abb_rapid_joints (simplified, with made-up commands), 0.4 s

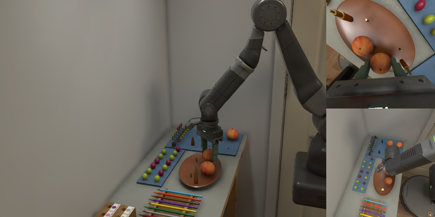R joints -12 39 102 0 39 -39, 485 26 65, 0 0 -100, 78 -63 0, 54. Torso joints 457. Camera 183 1209 703, 36 -87 -34, -93 -37 -5
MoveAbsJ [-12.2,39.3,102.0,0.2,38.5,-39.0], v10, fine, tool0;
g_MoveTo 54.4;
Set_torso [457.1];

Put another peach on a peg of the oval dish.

MoveAbsJ [-12.3,40.5,102.2,0.2,37.2,-39.0], v30, fine, tool0;
g_MoveTo 49.7;
